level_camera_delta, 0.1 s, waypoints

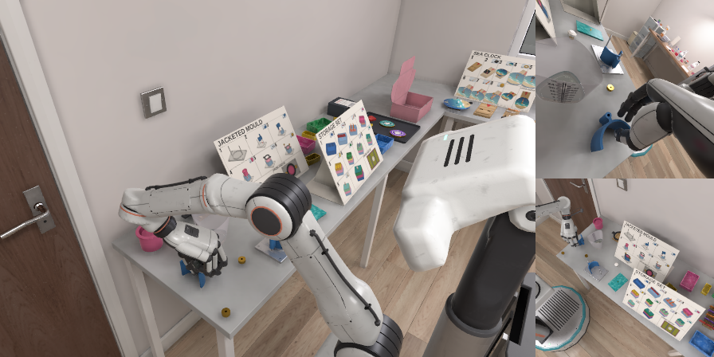R -182 825 747, 0 100 -1, 100 0 6, 26, tips 21 43 176, 34 90 178, 8 90 178, -14 57 94, -31 55 85. Base. Camera 879, 0 56 83, 100 -1 0

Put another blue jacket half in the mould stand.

R500500500500498500492t501504500i500495500m501496500r500500500l500500500 B500501500
